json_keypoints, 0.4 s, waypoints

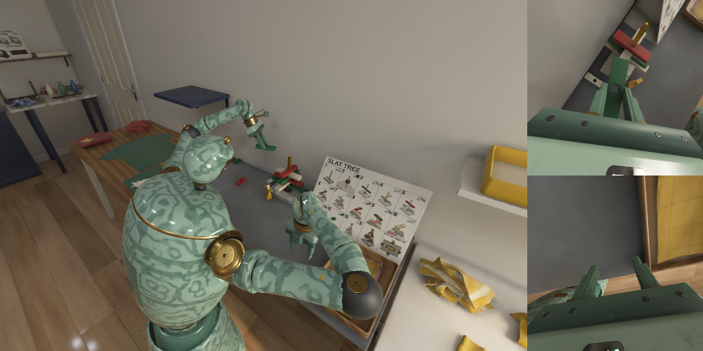R 393 -247 102, 0 0 -100, 21 -98 0, 59. L 611 257 252, 27 -41 -87, -83 -56 1, 27. Base. Camera -44 -625 789, 50 67 -55, 80 -60 -1
{"right": {"points": [393.0, -247.1, 221.8, 384.4, -208.1, 101.9, 401.0, -285.6, 101.7]}, "left": {"points": [578.5, 306.4, 356.4, 591.5, 243.6, 252.2, 630.7, 270.3, 251.8]}, "base": [0.0, 0.0, 0.000]}

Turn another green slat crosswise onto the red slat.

{"right": {"points": [393.0, -247.4, 221.8, 384.3, -208.3, 101.9, 401.0, -285.8, 101.6]}, "left": {"points": [631.0, 228.4, 374.4, 627.0, 164.9, 270.4, 667.9, 177.0, 270.2]}}
